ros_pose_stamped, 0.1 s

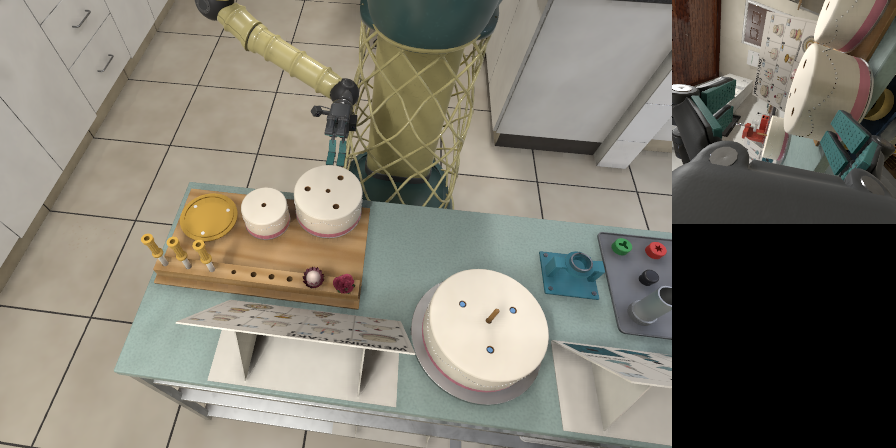R 410 -196 123, 100 5 0, 0 0 -100, 112. Camera 1182 -50 991, -53 -10 -84, -18 98 -1
pose: {position: {x: 0.4101, y: -0.1963, z: 0.1225}, orientation: {x: -0.511, y: 0.489, z: -0.487, w: 0.511}}
gripper: {position: 0.1120}

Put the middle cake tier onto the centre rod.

pose: {position: {x: 0.4121, y: -0.1960, z: 0.0746}, orientation: {x: -0.512, y: 0.491, z: -0.487, w: 0.509}}
